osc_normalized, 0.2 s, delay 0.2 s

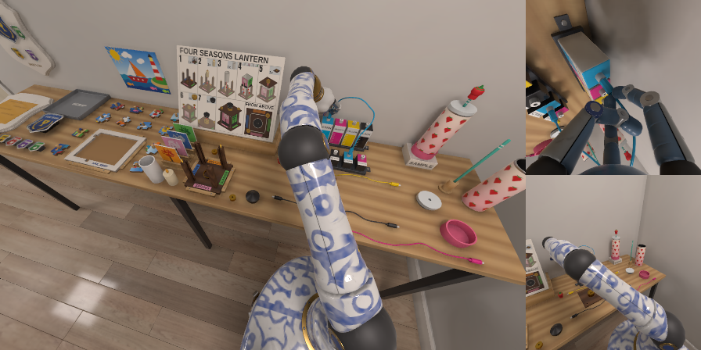R 744 91 159, 53 -49 -69, 56 -41 72, 14, tips 0 29 102, 9 2 144, -7 -2 142. Base. Camera 12 171 628, 59 16 -79, 27 -96 0

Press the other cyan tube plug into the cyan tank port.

[0.000, 0.000, 0.000, 0.000, 0.000, 0.000, 0.50, 0.000, 0.000, 0.000, 0.023, 0.013, -0.005, -0.026, 0.022, -0.004, 0.000, 0.000, 0.000]
